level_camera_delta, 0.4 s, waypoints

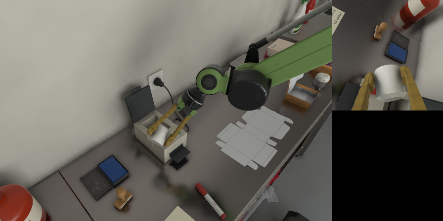R -24 585 494, -58 80 -13, -81 -55 22, 54. Camera 1631, 0 69 73, 100 1 0

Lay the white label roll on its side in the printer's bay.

R490498563454523490491
